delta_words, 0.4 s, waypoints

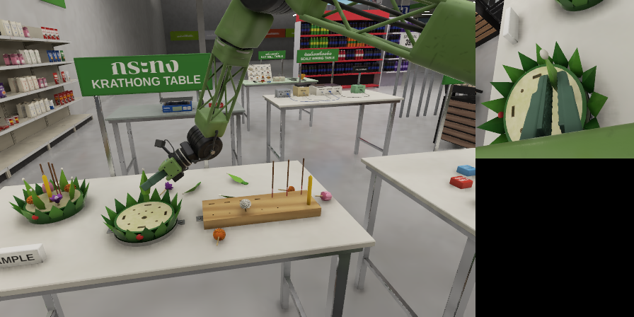R -308 391 769, -82 53 -24, -16 21 97, 9. Base. Camera 490, -1 36 93, 100 3 0

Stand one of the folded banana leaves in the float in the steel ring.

R down 5 away 1 tipleft 1 close 1
